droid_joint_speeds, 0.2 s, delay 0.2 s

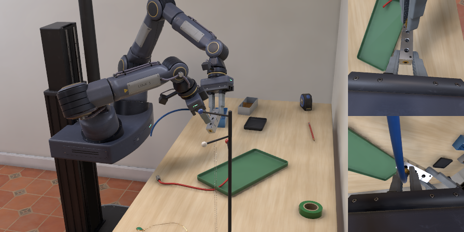R joints 65 53 96 105 -63 67 -163, 488 -212 163, 34 40 -85, -43 87 24, 12. L joints -45 47 -23 79 33 49 81, 508 -143 159, 10 -53 -84, -93 24 -26, 25. Torso joints 449. Camera 818 -1571 734, -29 88 -37, 96 29 -4

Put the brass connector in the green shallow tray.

[0.13, -0.15, 0.11, -0.01, 0.09, 0.03, 0.19, 1.00, 0.00, 0.00, 0.00, 0.01, 0.00, 0.00, 0.00, 1.00, 0.000]
